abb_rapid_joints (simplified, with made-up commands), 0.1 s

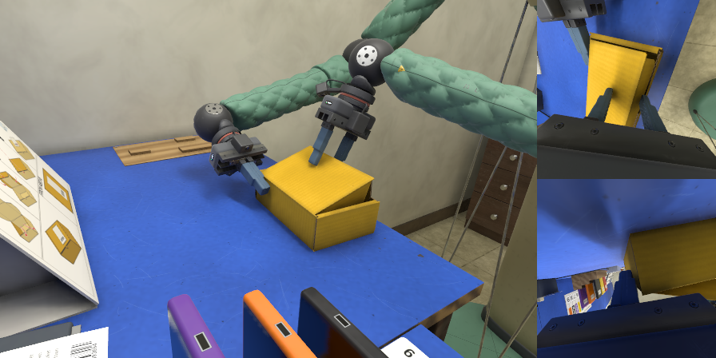R joints 30 21 -35 62 98 -85 81, 768 -98 851, -28 86 -42, -95 -31 0, 0. L joints 20 11 -55 103 1 -93 153, 640 -84 896, 41 5 -91, -90 -13 -42, 48. Torso joints 945. Base. Camera 980 497 1145, -32 -86 -40, -94 34 3
T_ROB_R: MoveAbsJ [29.9,20.6,-35.5,62.3,98.4,-84.9,80.9], v10, fine, tool0;
T_ROB_R: g_MoveTo 0.0;
T_ROB_L: MoveAbsJ [20.2,11.2,-54.8,102.6,0.8,-93.2,153.3], v10, fine, tool0;
T_ROB_L: g_MoveTo 47.5;
Set_torso [944.9];
Set_base [0.0,0.0,0.0];

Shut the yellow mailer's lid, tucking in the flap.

T_ROB_R: MoveAbsJ [29.9,20.6,-35.5,62.2,98.4,-84.9,80.8], v10, fine, tool0;
T_ROB_L: MoveAbsJ [19.7,10.9,-54.5,102.1,-0.1,-92.9,152.9], v20, fine, tool0;
T_ROB_L: g_MoveTo 46.7;
